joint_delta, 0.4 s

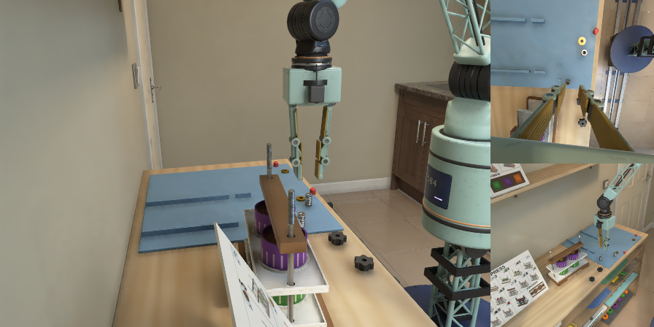R joints -19 30 117 2 33 114, 652 223 158, 1 2 -100, -99 10 0, 35. Torso joints 155. Camera 957 1107 486, -16 -93 -32, -98 17 -3

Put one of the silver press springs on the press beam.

R559505571488430451500
